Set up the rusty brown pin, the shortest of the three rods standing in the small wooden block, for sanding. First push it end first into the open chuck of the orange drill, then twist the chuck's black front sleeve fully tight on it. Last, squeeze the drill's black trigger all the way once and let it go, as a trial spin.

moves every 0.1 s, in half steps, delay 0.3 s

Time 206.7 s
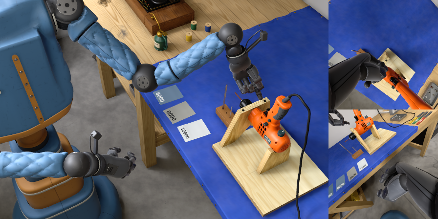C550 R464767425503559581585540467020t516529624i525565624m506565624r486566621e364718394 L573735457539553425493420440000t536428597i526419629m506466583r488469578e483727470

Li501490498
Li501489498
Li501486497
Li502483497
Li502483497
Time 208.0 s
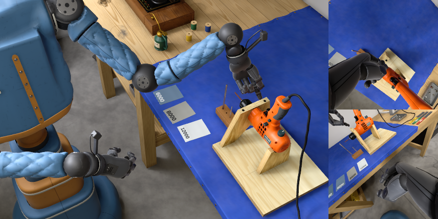C550 R464767425503559581585540467020t516529624i525565624m506565624r486566621e364718394 L573735457539553425493420440000t541426597i528404627m506466583r488469578e483727470

Lt508499497i500498499
Lt507499497
hold
Li500496499
hold
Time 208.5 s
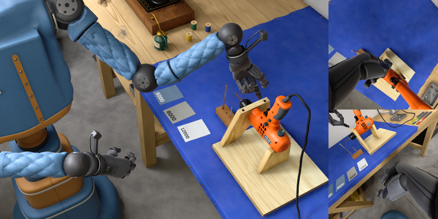C550 R464767425503559581585540467020t516529624i525565624m506565624r486566621e364718394 L573735457539553425493420440000t554428597i529398625m506466583r488469578e483727470

hold
Lt486491493i500499500
Li500501500
Lt488493493i500502500
Lt492497496i500503501
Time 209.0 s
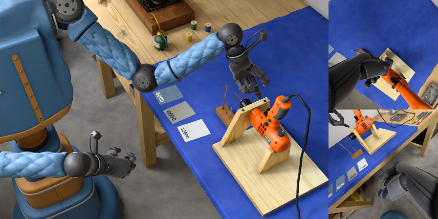C550 R464767425503559581585540467020t516529624i525565624m506565624r486566621e364718394 L573735457539553425493420440000t559427595i529397624m506466583r488469578e483727470

Lt494499498i499506501
Lt495499500
Lt495499500i500502500
Lt495499500i500504500
Lt495499500i500505500
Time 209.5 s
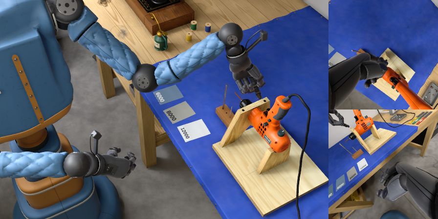C550 R464767425503559581585540467020t516529624i525565624m506565624r486566621e364718394 L573735457539553425493420440000t541419587i528400625m506466583r488469578e483727470

Lt495499499
Lt495498498i499506500
Lt495498497i499507500
Li500500501
Lt497497497i500501501
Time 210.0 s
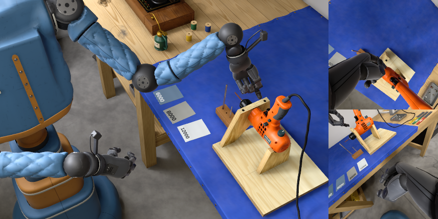C550 R464767425503559581585540467020t516529624i525565624m506565624r486566621e364718394 L573735457539553425493420440000t535420590i528405625m506466583r488469578e483727470

hold
Li500500501
Li500500501
Li500500501
Li500499500
